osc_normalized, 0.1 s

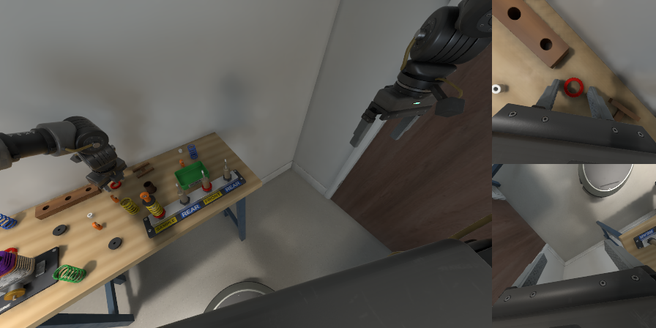R 375 -416 304, 0 0 -100, 0 100 0, 110. L 634 398 21, 23 32 -92, 81 -58 0, 54. Base. Camera 127 -19 583, 64 -16 -75, -23 -97 0

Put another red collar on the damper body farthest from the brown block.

[0.000, 0.000, 0.000, 0.000, 0.000, 0.000, -1.00, -0.001, 0.003, -0.003, 0.000, 0.000, 0.000, 0.03, 0.000, 0.000, 0.000]
